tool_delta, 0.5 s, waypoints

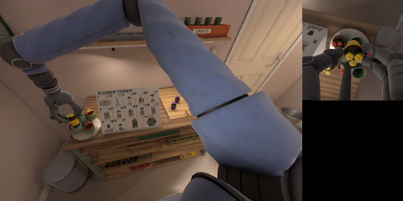R -451 452 398, 1 100 -1, -93 0 -36, 36, tips 0 -30 176, 15 28 177, -15 29 178. Base. Head -25 39. Camera 647, 0 63 77, 100 0 0

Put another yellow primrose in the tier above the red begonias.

R496511501500498500486t500508498i500495498m500493498 B500500500 E501500
